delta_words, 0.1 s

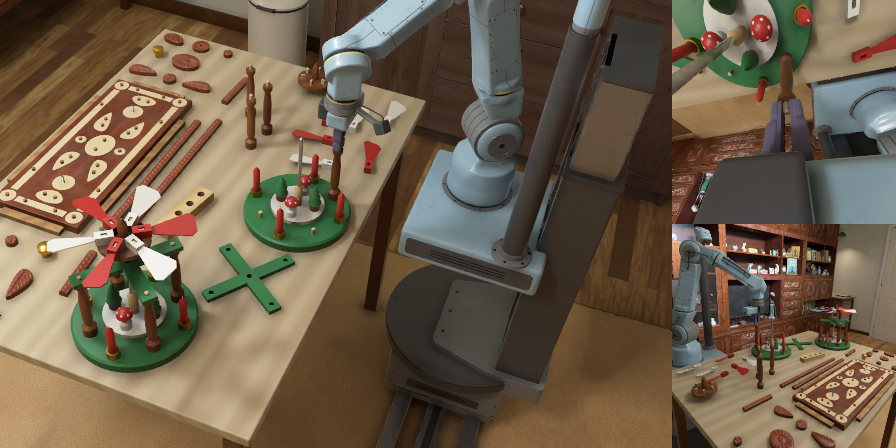R 80 994 1266, 0 100 0, 35 0 93, 6. Base. Camera 1163, 5 69 72, 100 -8 0

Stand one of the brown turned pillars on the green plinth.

R down 11 tipaway 0 close 6 B500500500
